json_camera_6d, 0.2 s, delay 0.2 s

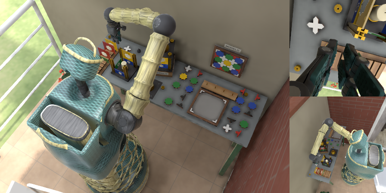R -192 -389 1949, 7 50 87, -51 76 -39, 14. Base. Camera 1678, -6 -49 -87
{"arm": {"position": [-0.192, -0.389, 1.949], "rotation": [0.855, 0.415, -0.310, -0.513, 0.763, -0.394], "gripper": 0.014}, "base": [0.000, 0.000, 0.000]}

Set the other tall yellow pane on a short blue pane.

{"arm": {"position": [-0.247, -0.432, 2.000], "rotation": [0.866, 0.404, -0.295, -0.495, 0.771, -0.401], "gripper": 0.014}, "base": [0.000, 0.000, 0.000]}
